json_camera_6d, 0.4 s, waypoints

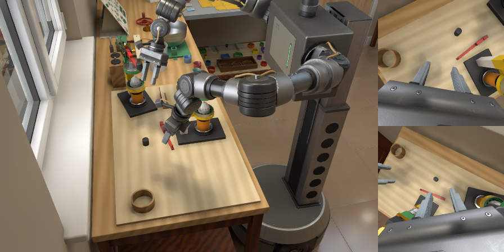R -164 -188 1456, -26 92 29, -79 -37 49, 42. L -72 37 1340, -33 59 74, 51 -55 67, 52. Base. Camera 1046, -2 -77 -63
{"right": {"position": [-0.164, -0.188, 1.456], "rotation": [-0.557, 0.102, -0.824, -0.790, -0.372, 0.488], "gripper": 0.042}, "left": {"position": [-0.072, 0.037, 1.340], "rotation": [-0.797, -0.591, 0.124, 0.508, -0.545, 0.667], "gripper": 0.052}, "base": [0.000, 0.000, 0.000]}

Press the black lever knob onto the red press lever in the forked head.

{"right": {"position": [-0.145, -0.302, 1.507], "rotation": [-0.614, 0.182, -0.768, -0.762, -0.388, 0.518], "gripper": 0.042}, "left": {"position": [-0.143, 0.030, 1.440], "rotation": [-0.801, -0.555, 0.223, 0.549, -0.534, 0.643], "gripper": 0.052}, "base": [0.000, 0.000, -0.001]}
